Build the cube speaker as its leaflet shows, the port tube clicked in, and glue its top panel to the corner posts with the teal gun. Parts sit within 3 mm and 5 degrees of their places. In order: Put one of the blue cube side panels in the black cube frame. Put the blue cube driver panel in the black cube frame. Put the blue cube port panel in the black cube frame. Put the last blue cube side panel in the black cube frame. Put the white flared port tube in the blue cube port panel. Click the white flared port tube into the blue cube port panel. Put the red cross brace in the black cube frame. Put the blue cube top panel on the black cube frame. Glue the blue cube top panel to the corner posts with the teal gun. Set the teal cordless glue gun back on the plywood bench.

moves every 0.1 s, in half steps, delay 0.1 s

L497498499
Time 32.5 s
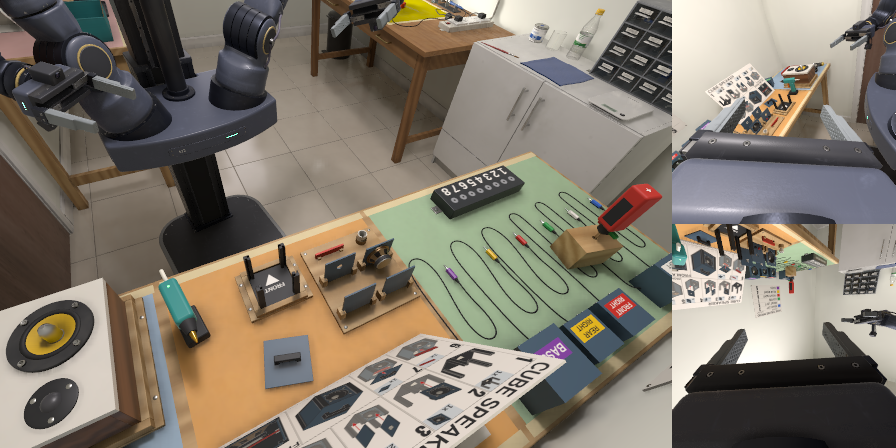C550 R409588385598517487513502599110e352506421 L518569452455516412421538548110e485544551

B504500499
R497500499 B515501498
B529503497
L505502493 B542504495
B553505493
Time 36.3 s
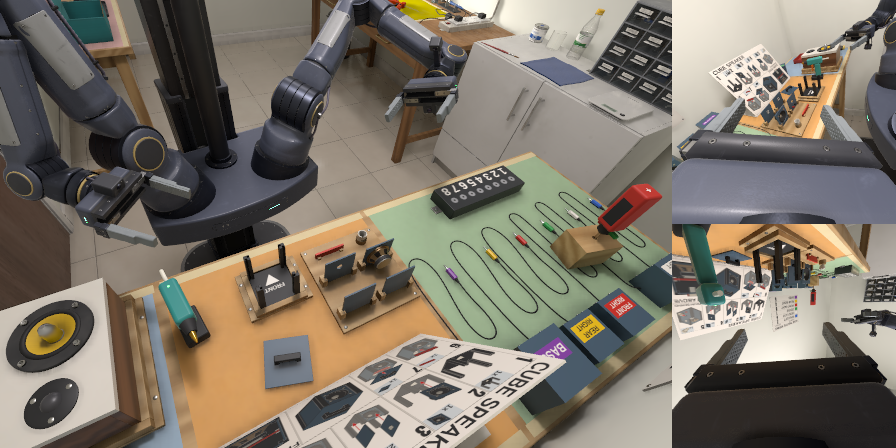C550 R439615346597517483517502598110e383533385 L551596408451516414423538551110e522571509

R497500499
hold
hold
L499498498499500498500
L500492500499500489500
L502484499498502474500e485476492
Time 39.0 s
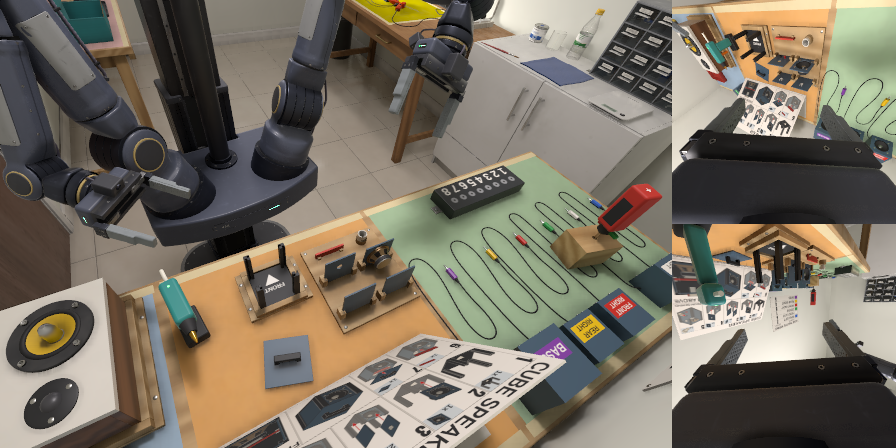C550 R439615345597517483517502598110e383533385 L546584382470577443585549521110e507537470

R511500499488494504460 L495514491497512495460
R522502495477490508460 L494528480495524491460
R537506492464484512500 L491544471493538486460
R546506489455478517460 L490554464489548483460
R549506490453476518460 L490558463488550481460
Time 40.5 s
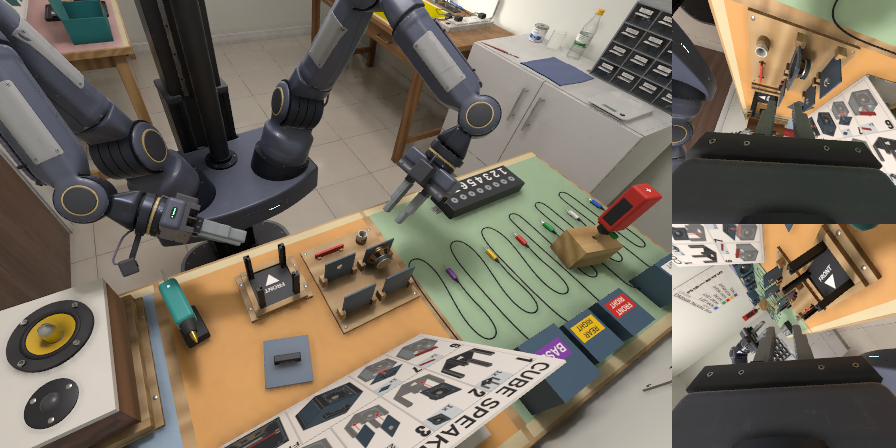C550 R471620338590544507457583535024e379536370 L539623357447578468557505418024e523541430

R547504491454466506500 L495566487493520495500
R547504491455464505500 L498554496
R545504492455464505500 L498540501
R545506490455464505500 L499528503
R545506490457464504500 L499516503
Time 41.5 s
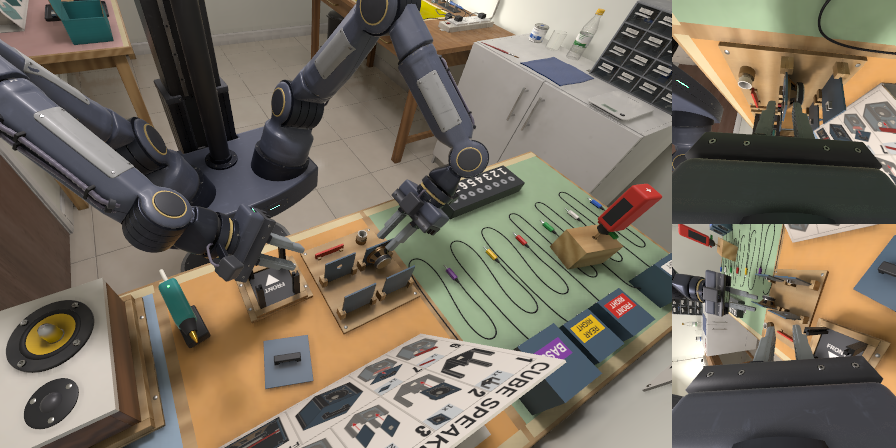C550 R496623332575563521461568437024e390543346 L539639355445579471547500412024e529547420

R543506491462458500500
R544504489462458500500
R545504490462458500500
R545504490463456499500
R545504490465454498500
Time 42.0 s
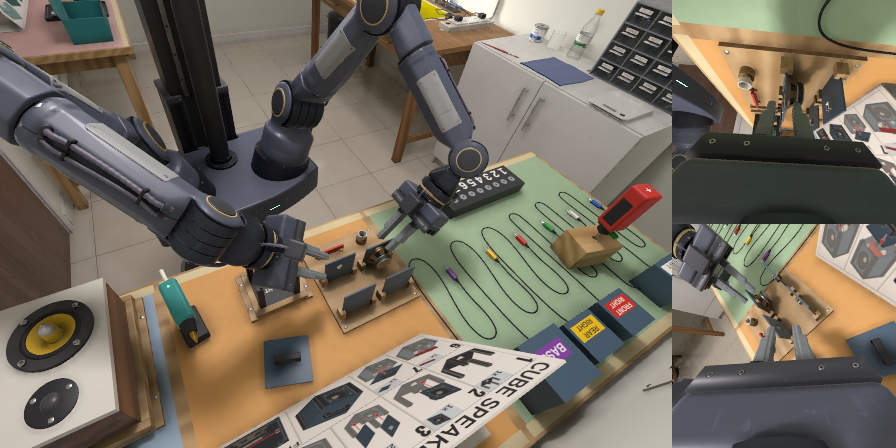C550 R508625329565571525492540409024e402547339 L539639354445579471547500412024e529547420

R544504489467454497500
R544506489466454495500
R542506489467454497500
R540514490467456497500
R534532491474464498500
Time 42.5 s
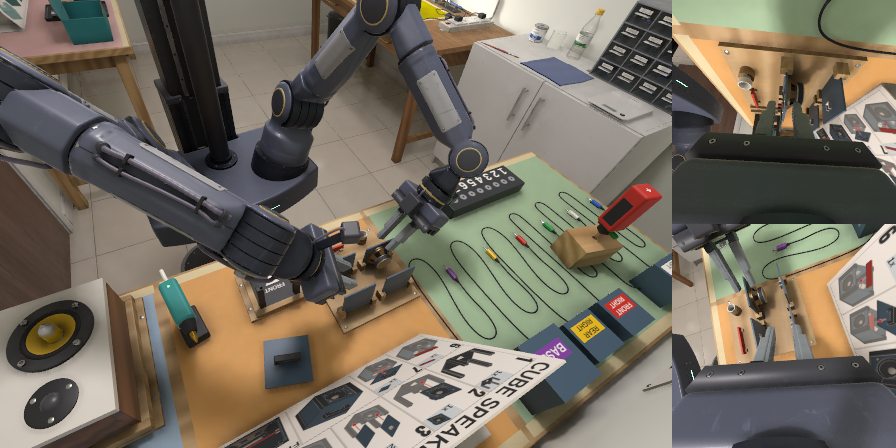C550 R519627325555578529533511406024e416554333 L539639354445579471547500412024e529547420

R524546494481476499500
R510548497490488498500
R500538500
R498530501
R498518501
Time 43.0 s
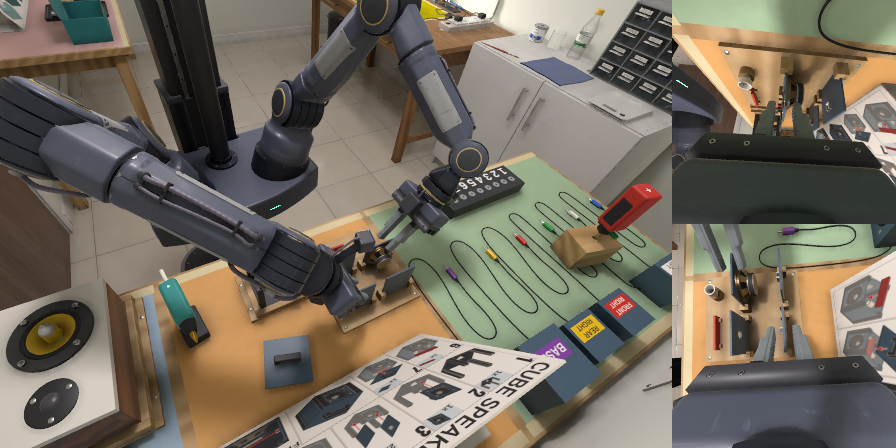C550 R524637324552581528547500412024e423560329 L539639355445579471547500412024e529547420

hold
hold
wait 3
L498496501
R496498502 L496496502
hold
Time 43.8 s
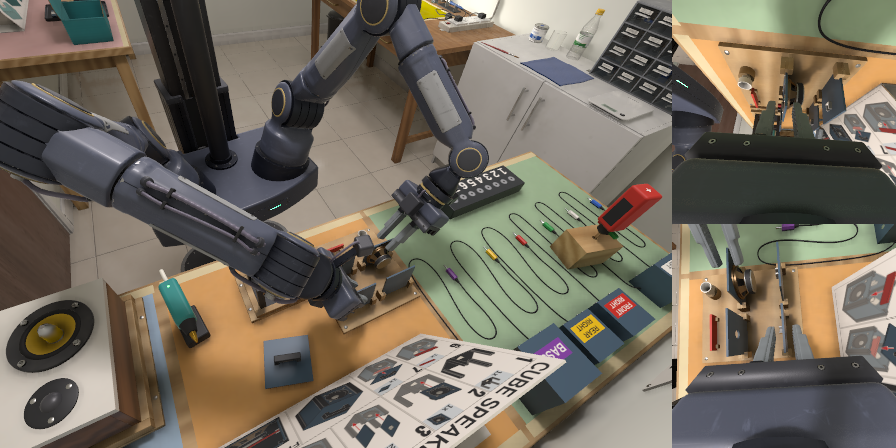C550 R524640324552581528547500412024e424561328 L539639355445579471547500412024e529547420

hold
hold
R498498501500500500476 L498498501500500500476
hold
hold
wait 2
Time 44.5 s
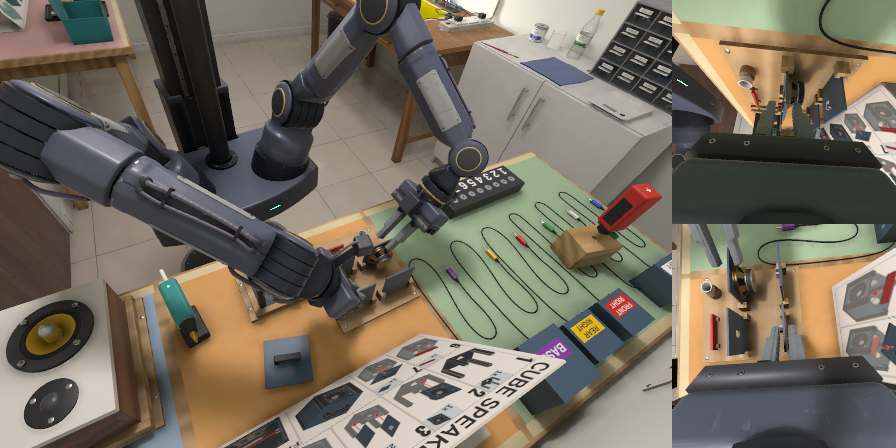C550 R523640324552581528547500412012e424561328 L539639355445579471547500412024e529547420

hold
hold
hold
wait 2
R499492503 L498492501
R499474503 L498476501
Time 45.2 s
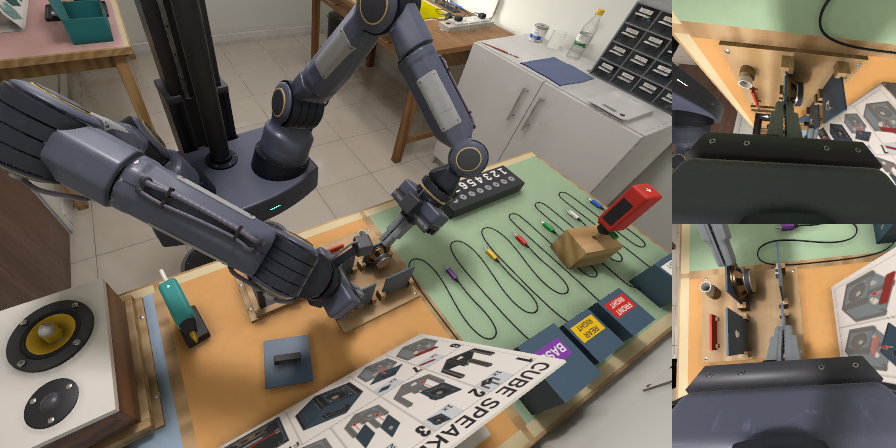C550 R524640324552581527547499412002e423561328 L539639355445579471547500412002e529547420

R497452504 L499452503
R496428502 L499428503e478480518
R492416502500504500500 L491416500
R478408498500512500500 L476410497
R457416495500526500500 L454418495501500497500
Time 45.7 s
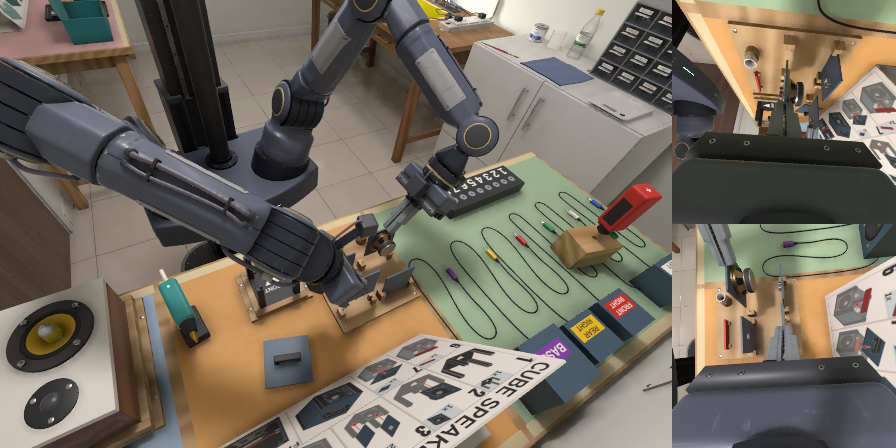C550 R523626324552581527546500411002e421556332 L538625355446579471547500412002e524543425

R432442495500542500500 L424446488
R416472494500552500500 L403474483503500496500
R408486492500556500500 L391488482503500496500
R405488491500556500500 L392492484
R403488492500556500500 L392492484501500497500
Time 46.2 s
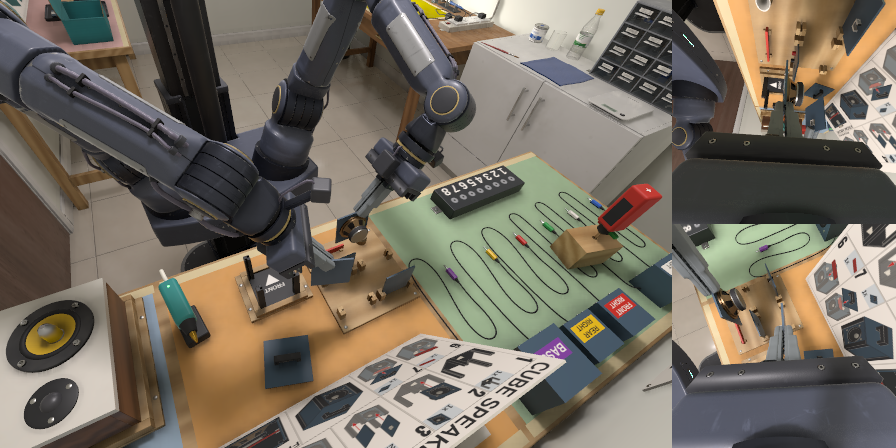C550 R506613323559581506511500401002e403541348 L519613351448581472547500412002e516537433

R406490493501556502500 L394492483500500496500
R406490493501556502500 L391492482502502495500
R404490494500556500500 L394494483e469492493
R404490494500556500500 L400498485501500497500
R404488494500556500500 L415508488501500497500
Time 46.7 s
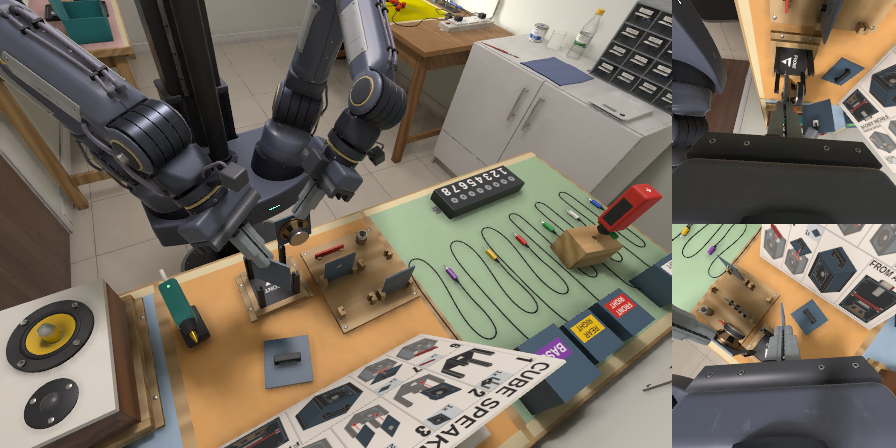C550 R484611321555581480465500406002e384535368 L493612347451583474547500412002e509535435

R404488494501556502500 L449522493
R402490495501556502500 L478528498
R405490495501556502500 L496518500
R417490496500548500500
R441492499500534500500
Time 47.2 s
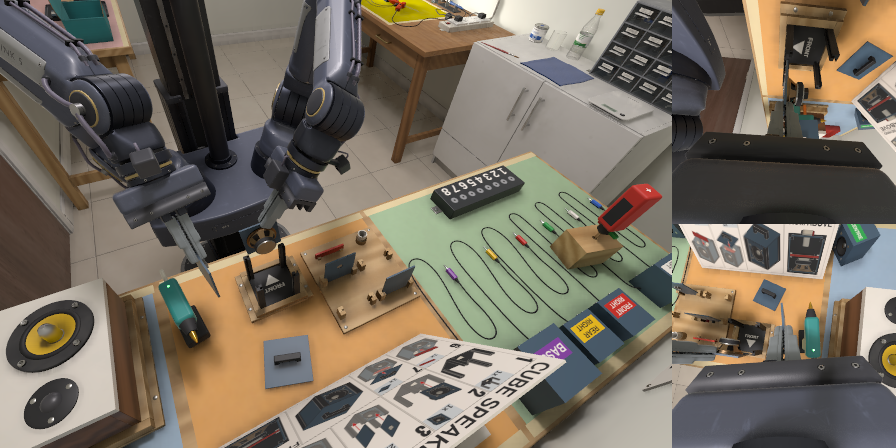C550 R456608319537581454421501438002e369538382 L478616345452584474547500412002e506534431

R467496501501520502500
R488498502
hold
L499498503
hold
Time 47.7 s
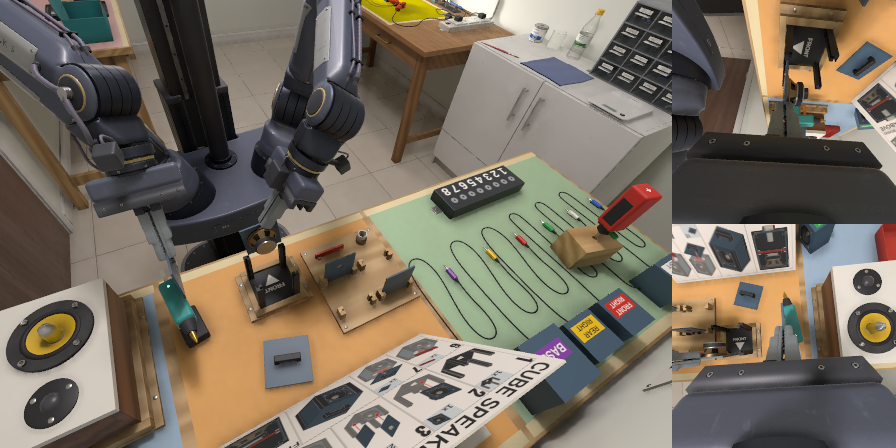C550 R447607319528581449412500453002e366539387 L478616345452584474547500412002e506534431

hold
hold
R501498502
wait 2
L499504503500498500500
L498512501
L498514501
L500510500
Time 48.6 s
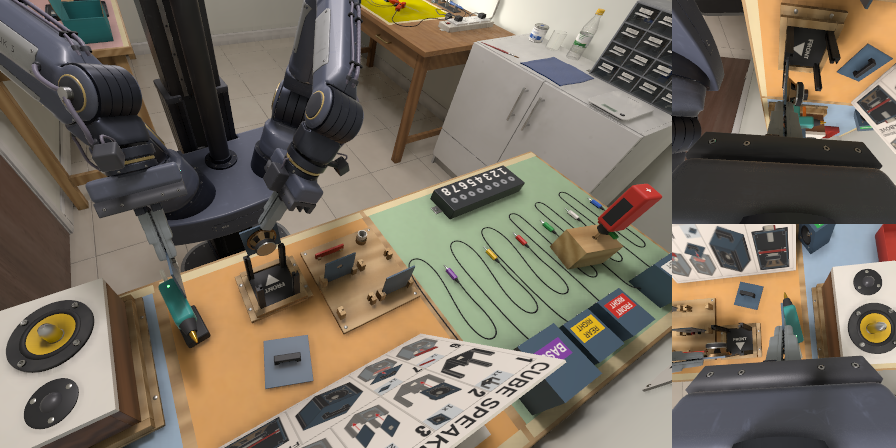C550 R447607319528581449412500453002e366539387 L478617345452584474547500412002e506534431

L498506501
L496506500498500501500
L499508503497500506500
L505512504494500510500
L507522505494498510500
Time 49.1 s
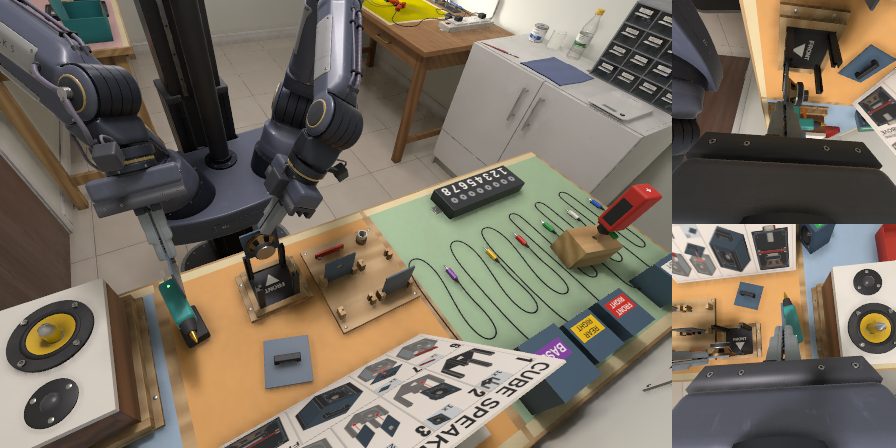C550 R447607319528581449412500453002e366539387 L478620344450582473547500412002e506535429

L505532504495498507500
R499500503 L502548504497500504500
L502558504499500503500
L502554504
L501542502
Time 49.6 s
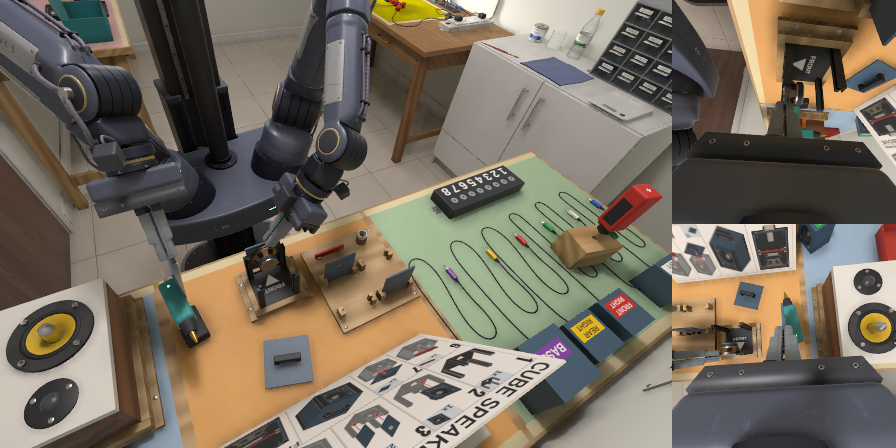C550 R447607319528581449412500453002e366539387 L479632345446578470548500412002e510537425

L501528502
L499518503
L499508503
hold
hold
L501502502500500500516
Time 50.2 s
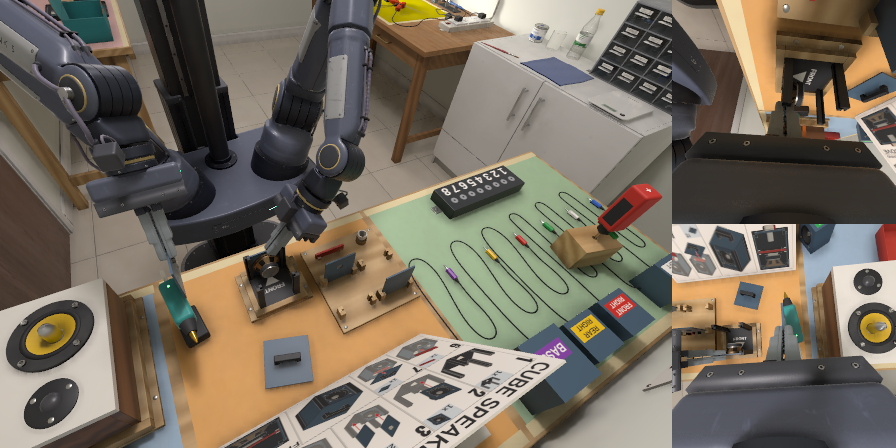C550 R447607319528581449412500453002e366539387 L479638345446578470548500412002e512539421

R501498502
hold
hold
hold
hold
R511500508 L499488503
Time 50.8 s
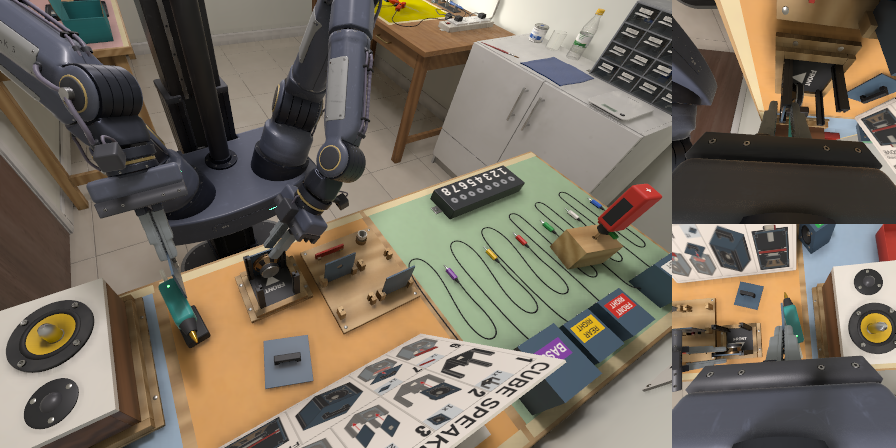C550 R448607319528581449412500453002e366539387 L479638345445578470548500412018e512539420

R530504518501500502500 L499472503
R557508531504500503500 L512454501e488488524
R578512541506500503500 L532444497e492488527
R589518546508500503500 L562452493
R588524547506500503500 L588476490
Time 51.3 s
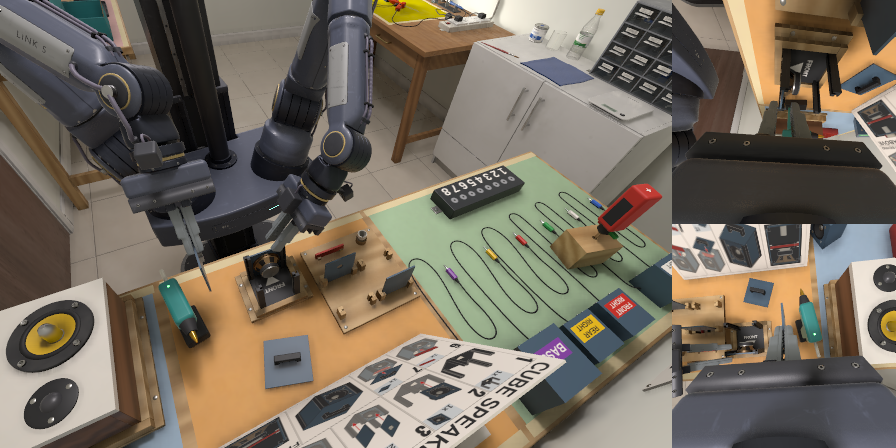C550 R458609324526583451412500453002e373536378 L482630345446578470548500412018e511537425

R566528536505500502500 L603494489501502497500
R539534523 L611500487
R514528509 L607500489
R502514504 L606500487
L608500487
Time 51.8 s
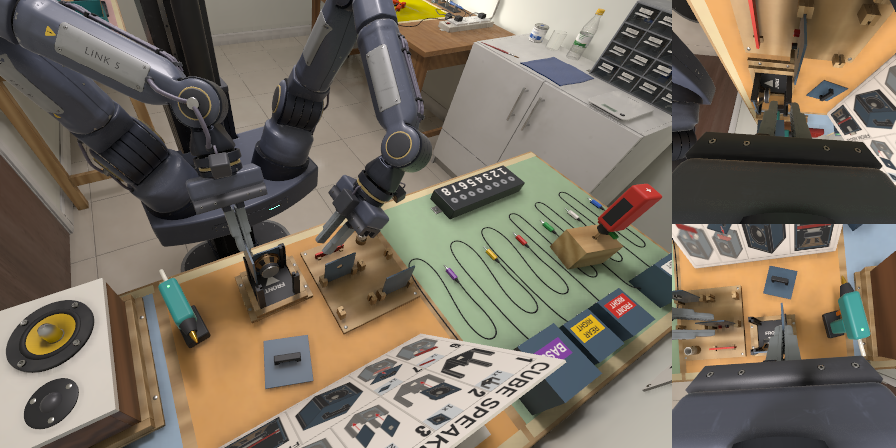C550 R473616331525585454412500453002e387535366 L506627341446579471547500412018e517540422

R498500501501500502500 L606500487e531530464
L609500488501500497500
L606502487
L591514489
L566534493
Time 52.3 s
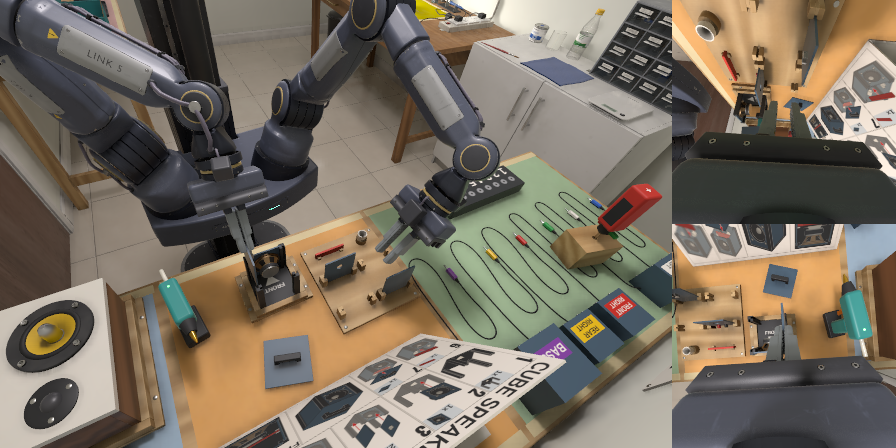C550 R473617331524586455412500453002e388535366 L537627337447580472547500412018e527549413

L535548498
L513548500
L500536500
L498526501
L498514501
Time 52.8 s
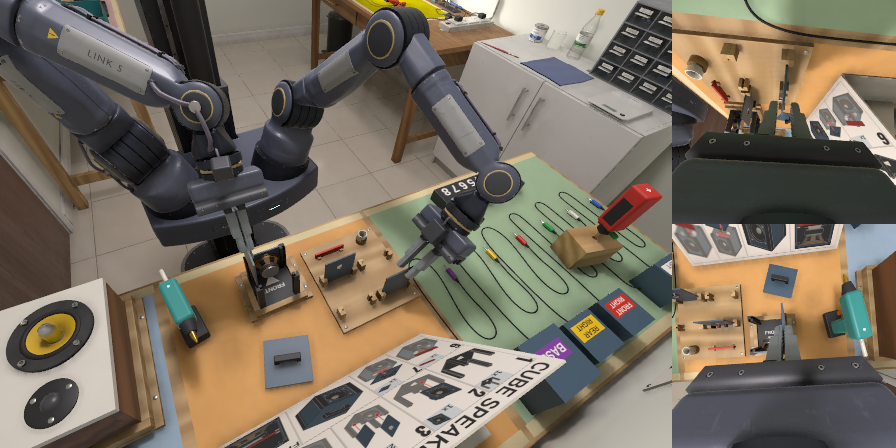C550 R473617331524586455412500453002e388535366 L547638336447580472547500412018e533557408

L498506501
hold
hold
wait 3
R496498502
hold
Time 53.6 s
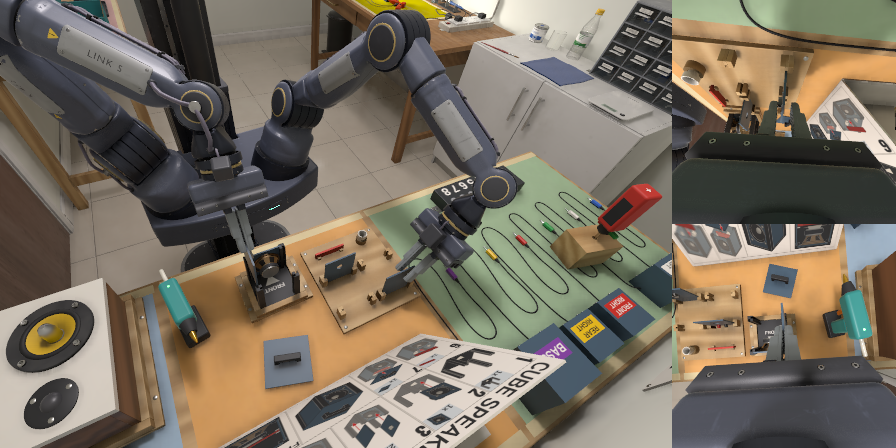C550 R473617331524586455412500453002e388535366 L547640336447580471547500412018e534557407

hold
hold
R500504500
R500510500497500499500
R498512501
R498510501
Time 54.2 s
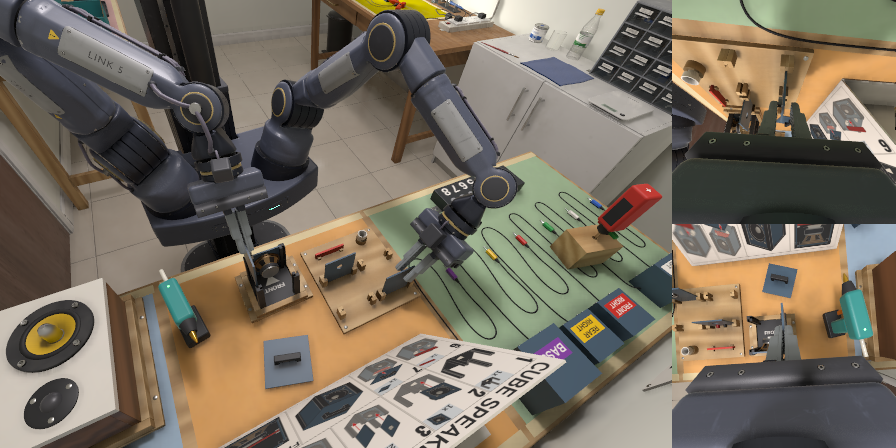C550 R473619331524585454412500453002e388535366 L547640336447580471547500412018e534557407

R500508500
R501506497
R498508501495500498500
R496510505490500494500
R495522507490500494500
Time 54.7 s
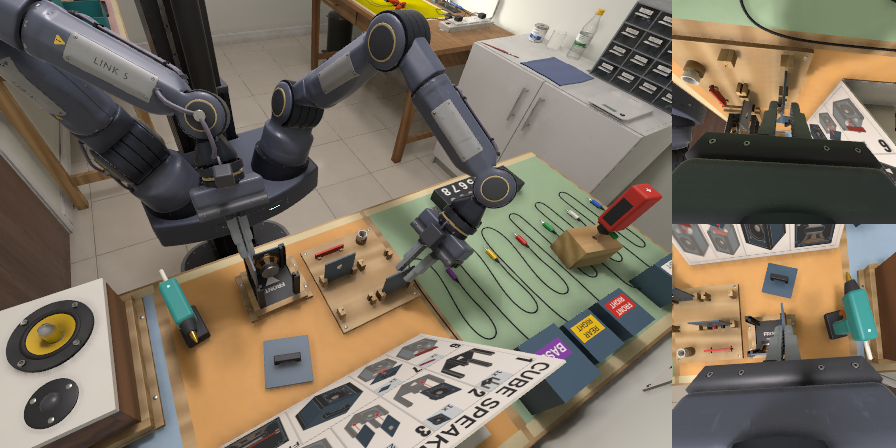C550 R473621331524585454412500453002e389535365 L547640336447580471547500412018e534557407

R497532506493500495500
R497550504495500498500
R497558504497500499500
R499554503
R498542501
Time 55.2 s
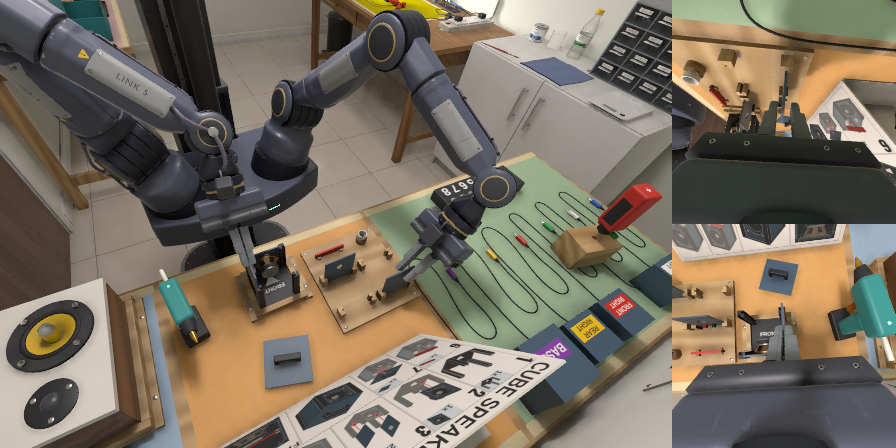C550 R472632332527581448412500453002e395535362 L547640336447580471547500412018e534557407

R498528501
R498516501
R498508501
hold
hold
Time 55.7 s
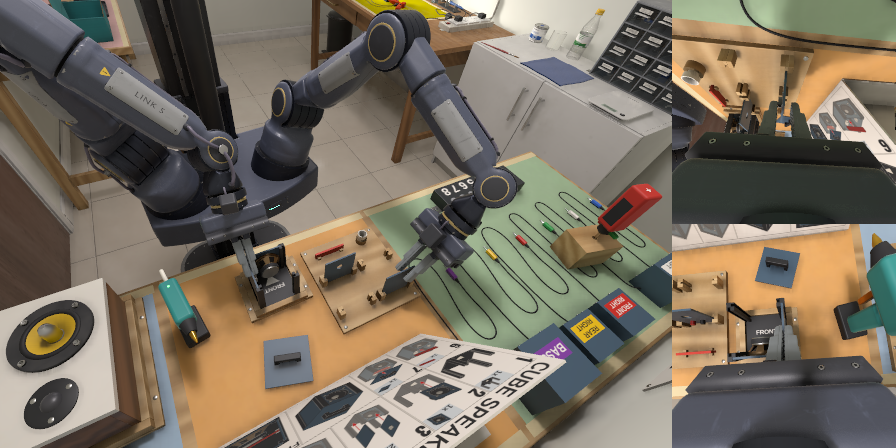C550 R473639332528581448412500453002e401536359 L547640336447580471547500412018e534557407

R498502501500500500518
hold
hold
hold
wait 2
R499494503
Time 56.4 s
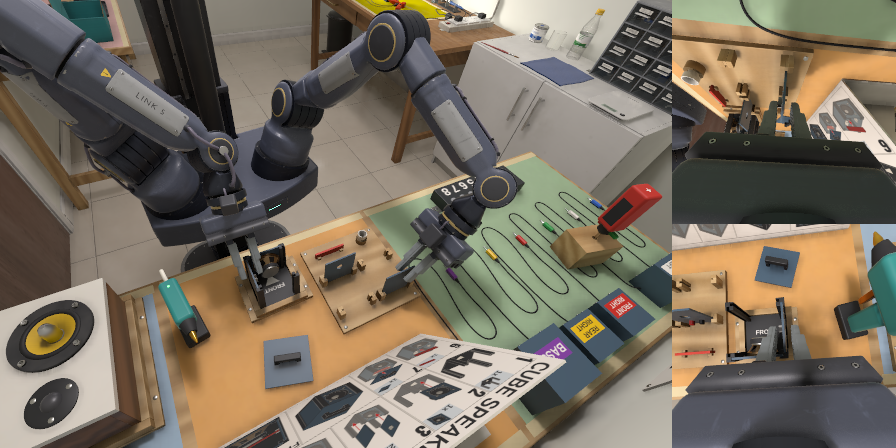C550 R472639332528581448412500453020e401536358 L547640336447580471547500412018e534557407

R499478503
R501460502500498500500
R513448504500484500500
R531448507500470500500
R545464508500454500500
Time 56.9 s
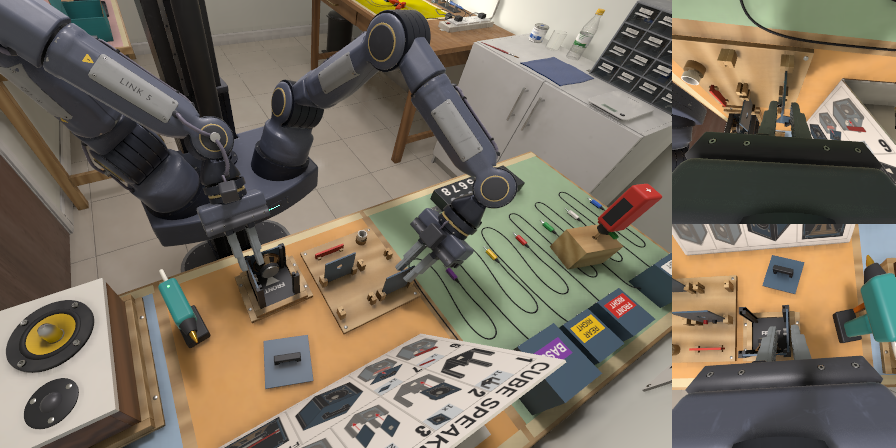C550 R475631332531581450415500447020e395535362 L547640336447580471547500412018e534557407

R556484512500444500500
R558496512501440502500
R558498515501440502500
R555498514500442500500
R556498516500440500500
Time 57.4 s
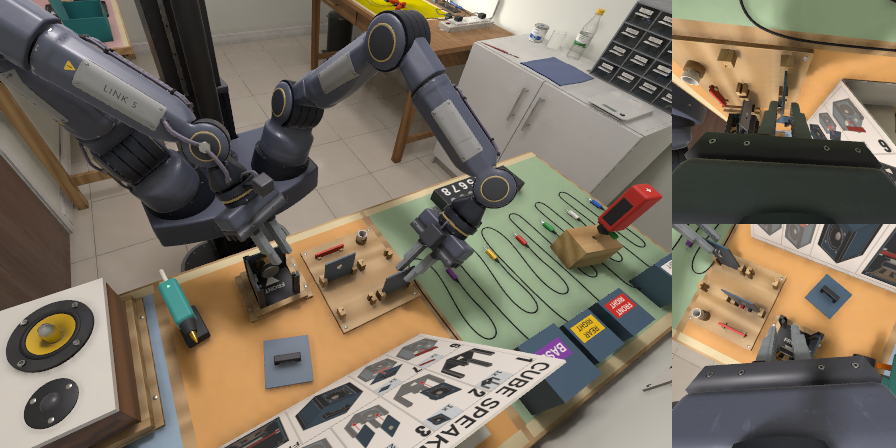C550 R487628335549582469446500416020e394536359 L547640336447580471547500412018e534557407

R555498514500440500500
R555498514500438500500e516546415
R551500516498440501500e518556409
R551500516498440501500
R551500516498440501500
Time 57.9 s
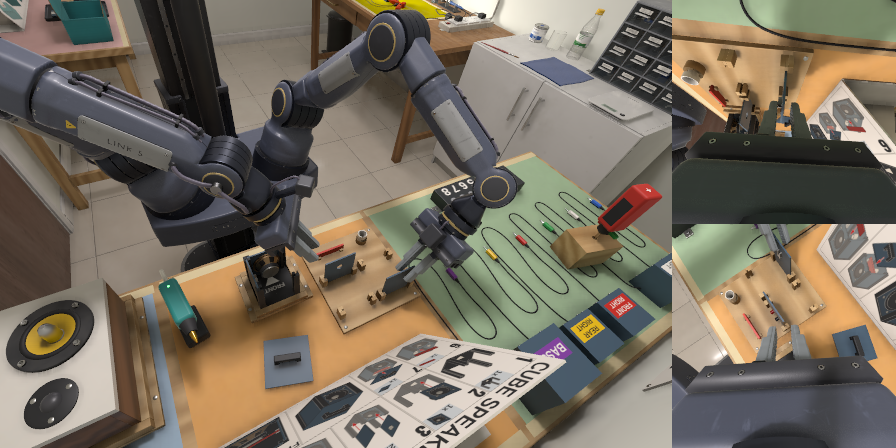C550 R504628339557582501503499400020e398545342 L547640336447580471547500412018e534557407

R549504515499440503500
R541520514501448502500
R532538513500460500500
R517546507499476498500
R505544504
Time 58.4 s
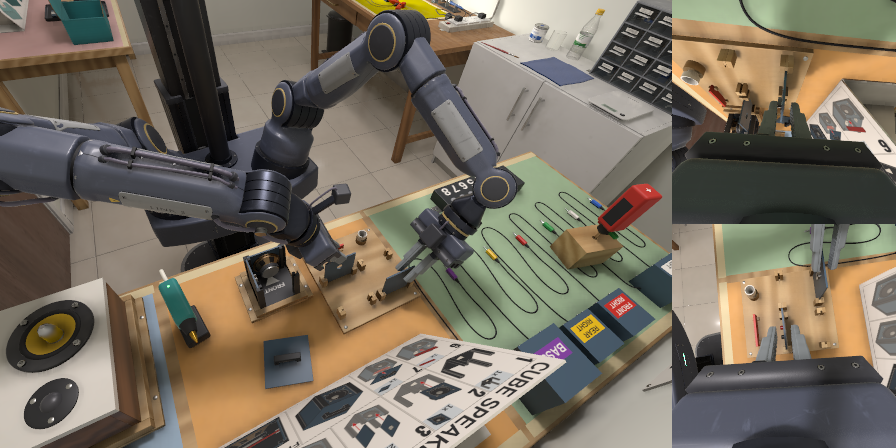C550 R514633342550583525545500411020e408563323 L547640336447580471547500412018e534557408

R498536501
R498524501
R498510501
R498502501
hold
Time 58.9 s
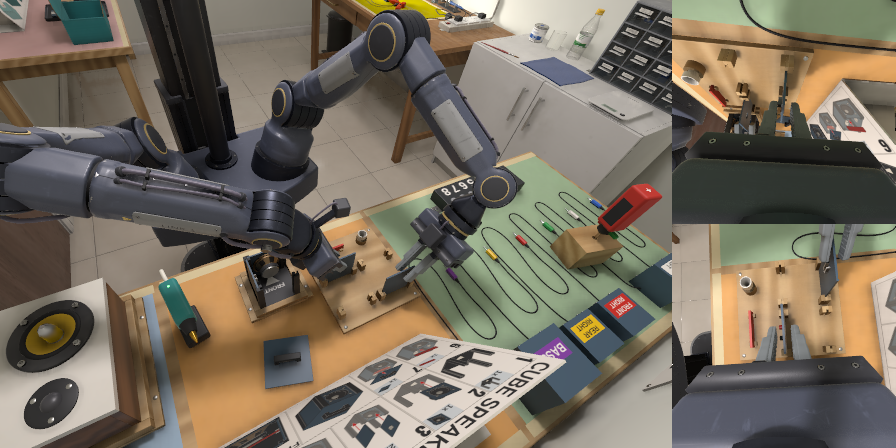C550 R515640342550583526547499412020e411567320 L547640336447580471547500412018e534557408

hold
R499498503500500500480 L498498501500500500482
hold
hold
hold
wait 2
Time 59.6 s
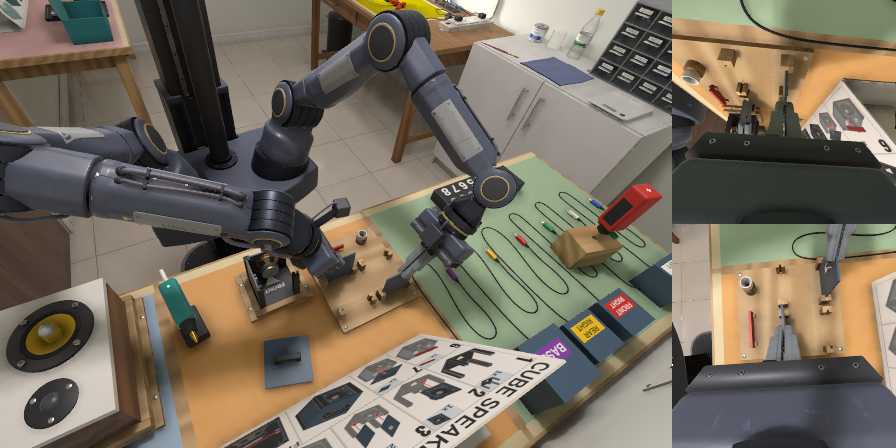C550 R515640342550583526547499412002e411567320 L547640336447580471547500412002e534557408

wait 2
R498490501 L498490501
R498472501 L498472501
R498446501 L498450501
R498426501 L499430503
R492412497500506500500 L492416502499494498500
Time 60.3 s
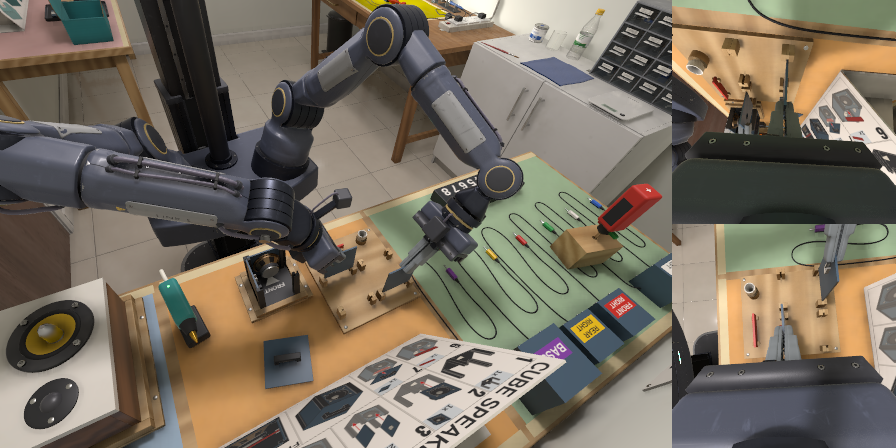C550 R515632342550583526547499412002e410565322 L546633336447580471547500412002e533556409

R477408491500518500500e465458532 L480410501502486499500e466462525
R459422481500532500500 L462422500502474499500
R442450471500546500500 L444448500502458499500
R431474466500554500500 L431476502502448499500
R428486465500556500500 L430490505502446499500
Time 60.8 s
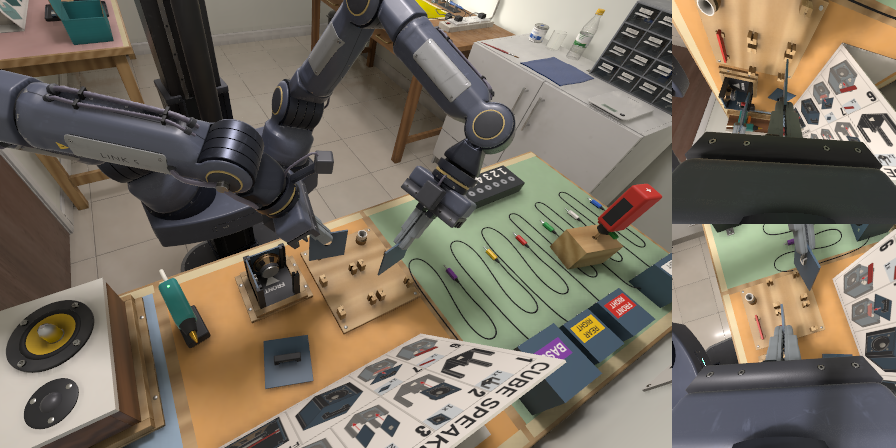C550 R507615338554583514527499404002e398553332 L540615336454581463563500422002e523544419

R428490465500556500500 L432494504502446499500
R428490465500556500500 L432494504504446498500
R428490465500556500500 L432494504504448498500
R425488465500556500500 L435494505504450498500
R423488466500556500500 L439494505502450499500
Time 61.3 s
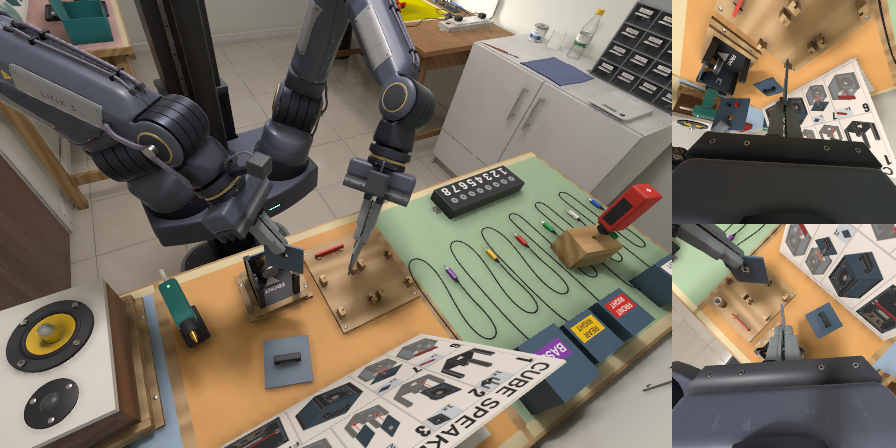C550 R487612328554582484471500404002e384540356 L520614337480582447594500465002e509535435

R423488466500558500500 L442494505502454499500
R424490467501556502500 L445496506503456501500e446488513
R424490467499556503500 L445498506503456501500
R424490467498554501500 L443496507503456501500
R428490470500552500500 L439496509503452501500
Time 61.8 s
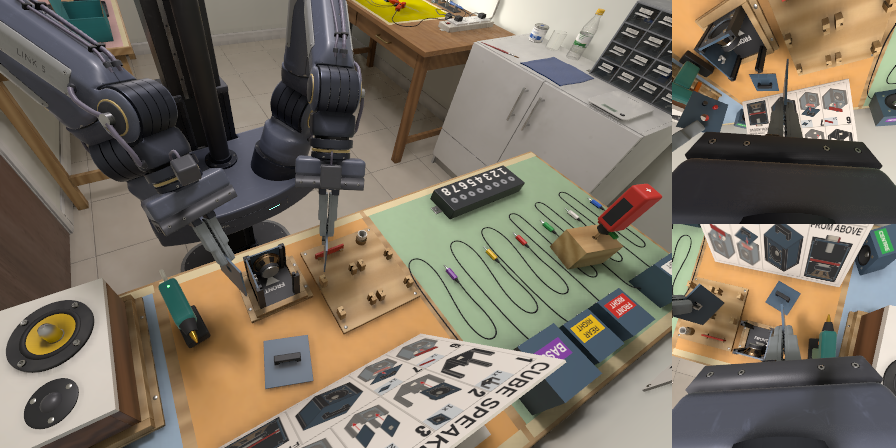C550 R467609319539583459428500431002e378535375 L505613338503583445600500506002e496531441

R441490479500542500500 L437498508503450501500
R460494487500528500500 L435502509503448501500
R479496495500514500500 L448510509502458499500
L470526507500476500500
L488528504501490502500
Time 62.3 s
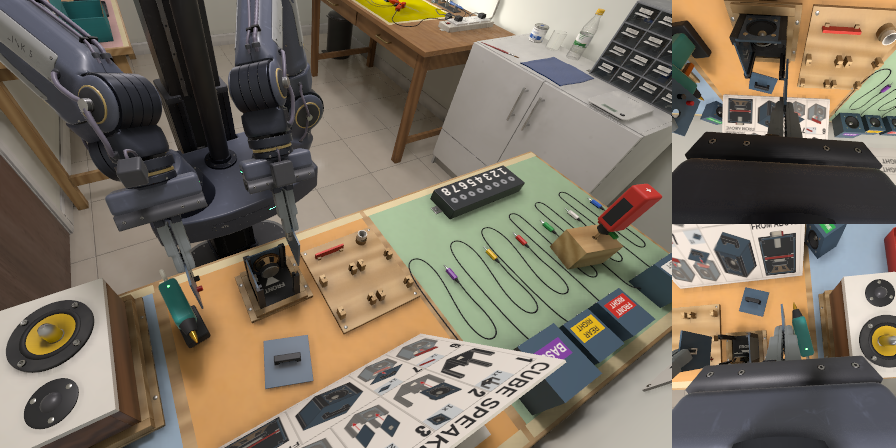C550 R455608314527583450412500453002e377535382 L491614340525584452589499545002e471532439

hold
L499502503
hold
hold
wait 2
R501498502
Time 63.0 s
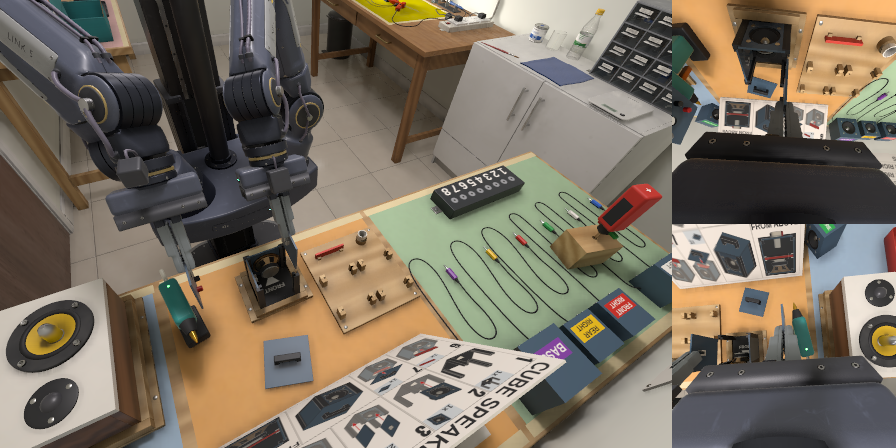C550 R456608314527583450412500453002e377535382 L490617340525585453588500547002e468533437

hold
R502498504
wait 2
L500506500497498499500
L499512498
L499512498
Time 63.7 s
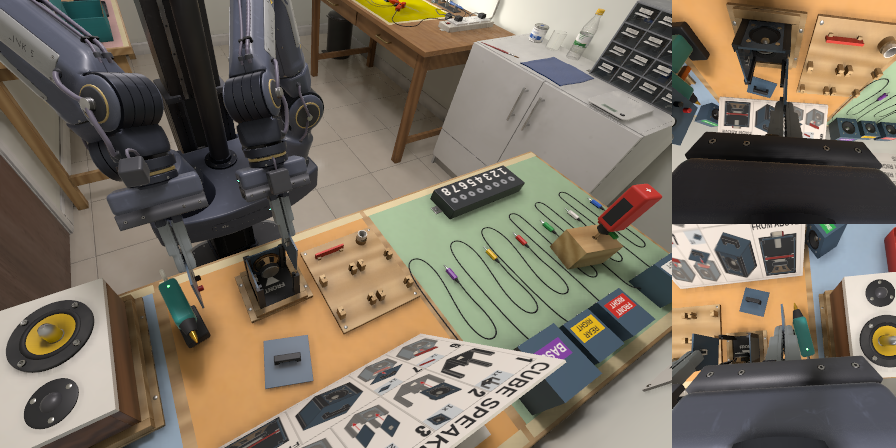C550 R456608314527583450412500453002e377535382 L490618340526584453588500547002e467533437

L500510500
L501508502
L503506501
L499508503495500496500
L498512505490500494500
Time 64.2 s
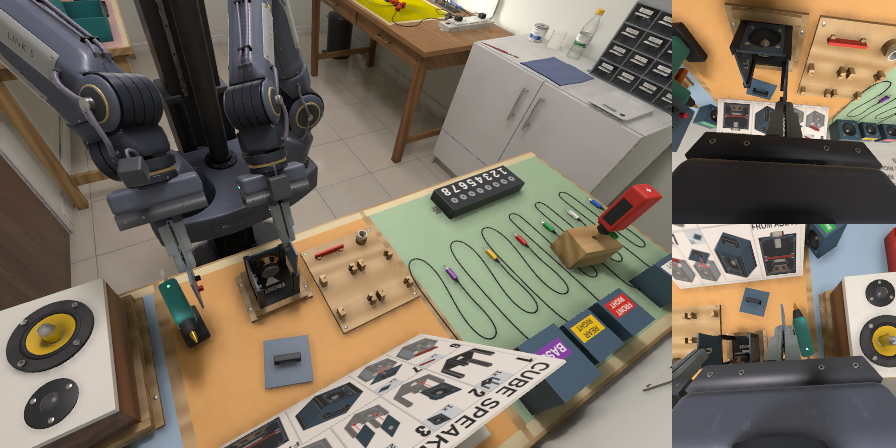C550 R456608314527583450412500453002e377535382 L490621339526584453588500548002e466533435

L497520508488500495500
L499532507491500496500
L498548505
L499558503497500499500
L499554503
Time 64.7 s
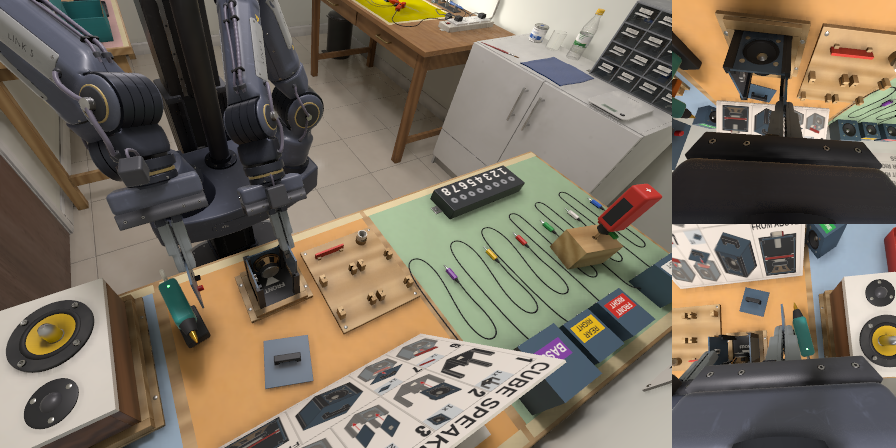C550 R456608314527583450412500453002e377535382 L489630341529580447588499548002e459536434

L499542503
L499528503500500500500
L501518502
L501508502
hold
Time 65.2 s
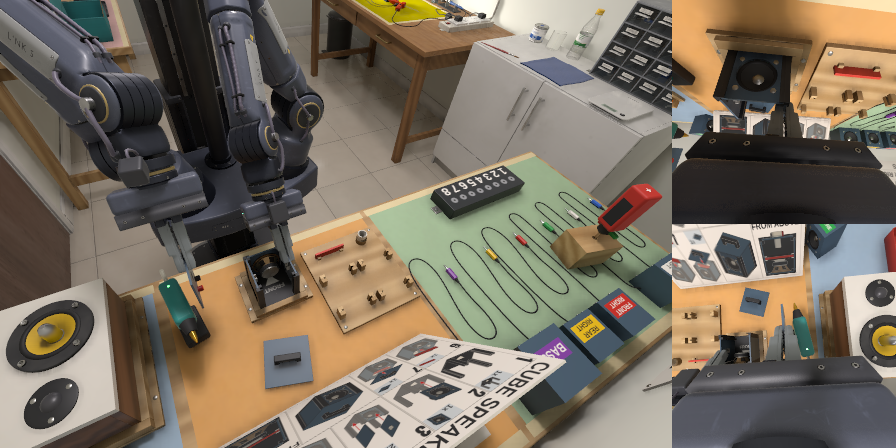C550 R456608314527583450412500453002e377535382 L489638341529579447588500548002e455539427

hold
L501502502500500500534
hold
hold
hold
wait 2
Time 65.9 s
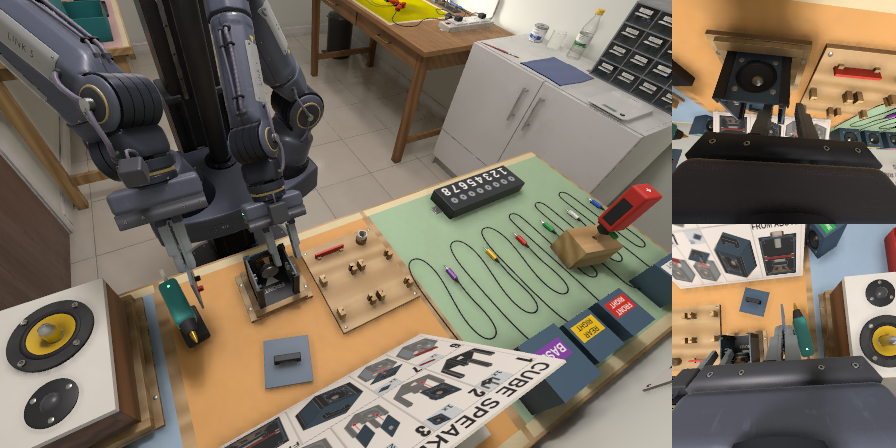C550 R456608314527583450412500453002e377535382 L489639341529579447588500548036e455539426

L499488503
L499470503
L505452504503506494500
L514448510509514482500
L524460517514524470500
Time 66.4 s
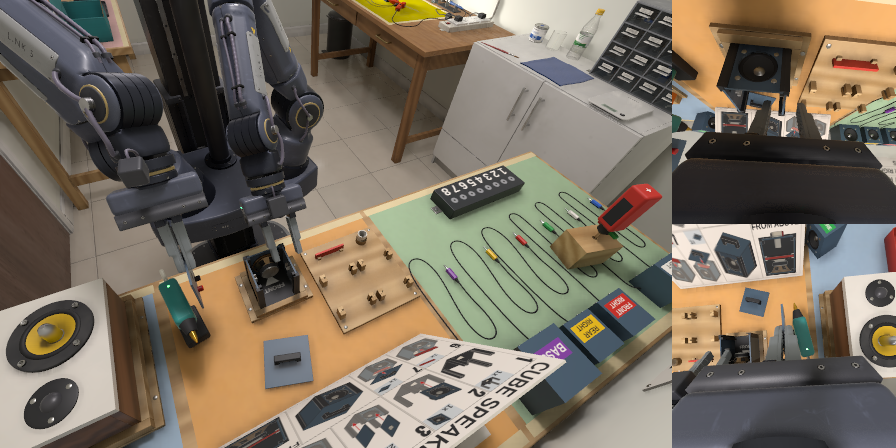C550 R456608314527583450412500453002e377535382 L489634341530579447589498546036e457537430

L531482520518530461500
L533500521521534458500
L534506523520536456500e482508500
L533504524520536456500e489504501
L533504524520534456500e494502501
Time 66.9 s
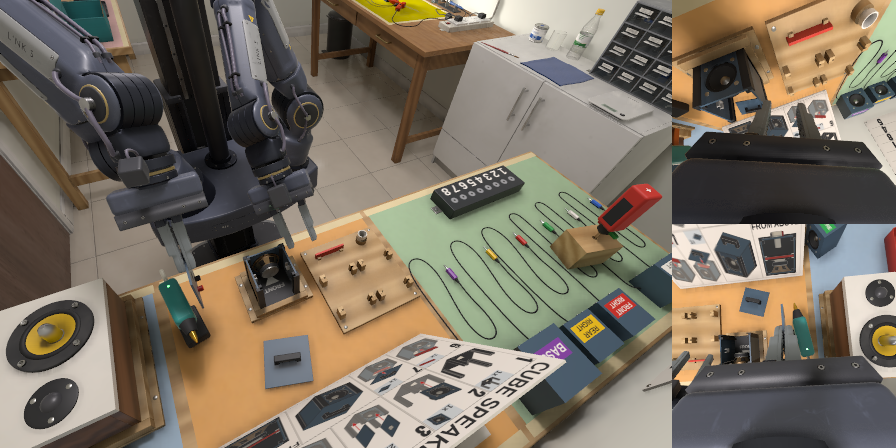C550 R456608314527583450412500453002e377535382 L497629345541575449591462518036e455537434

L533504521523532457500e494504497
L534506523528532458500e496504493
R504500503500506500500 L533506524532530458500e499502489
R511500503500516500500 L531506525535526459500e498502488
R520502508501528502500 L532504522536526461500e499504485
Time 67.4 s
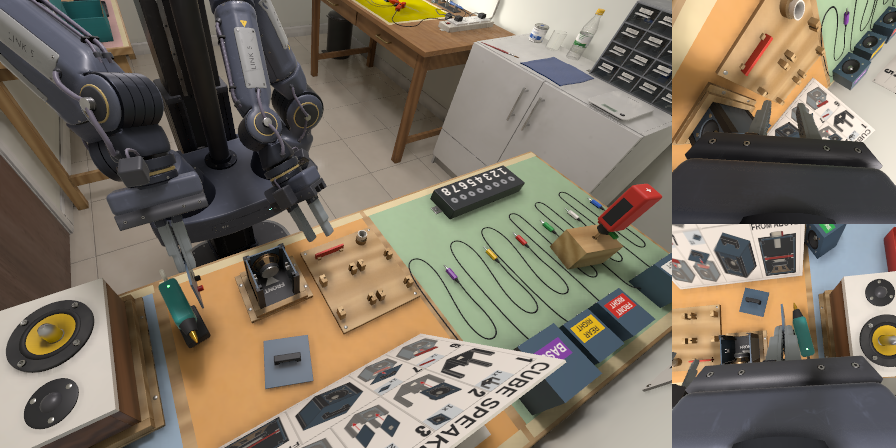C550 R456608314526583450411500454002e377535381 L506631351554568451569430480036e454537433

R528504510503544501500 L533504524536526461500e501502484
R534504514502554499500 L533504524538526460500e500504482
R536504513502556499500 L532504522536526461500e497506481
R538504516502558499500 L532504522539526462500e496508479
R536504517503558501500 L533504524541522465500e500506478
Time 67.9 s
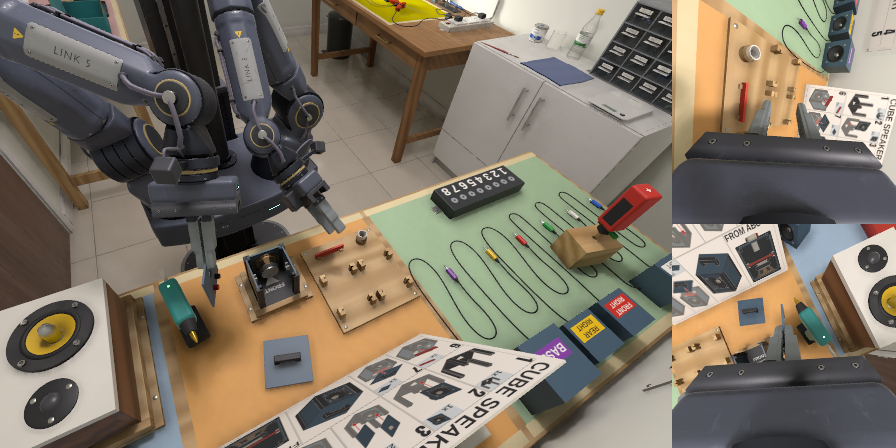C550 R463609317505584446400501491002e385538358 L514632356567561458532425442036e454538429

R537504519503558501500e595530430 L531504525544520468500
R536506517502558499500e591530450 L529506525547518469500
R537506519501558497500e590528464 L529506525550518470500
R535504520501558497500 L531504525550516471500
R538504521504556498500 L530502523550516471500
